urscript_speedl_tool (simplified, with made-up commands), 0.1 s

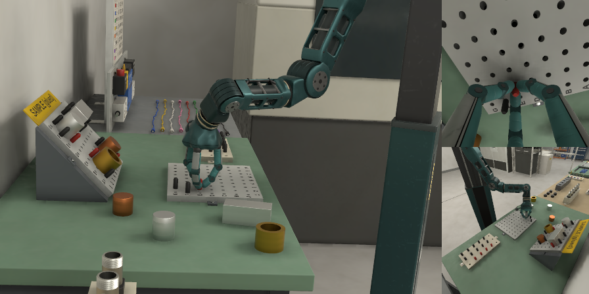R -25 464 1484, -1 100 0, 71 0 -70, 6, tips 0 -11 151, 9 5 151, -10 6 151. Base. Camera 499, 1 24 97, 100 -6 0

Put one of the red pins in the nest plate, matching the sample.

speedl(in_tool([0.000, 0.000, 0.000, 0.00, 0.00, 0.00]), a=5)
rq_move(247)
set_thumb([0.000, -0.032, 0.011])
set_index([0.041, 0.021, 0.011])
set_middle([-0.041, 0.021, 0.011])
set_base([0.000, 0.000, 0.00])
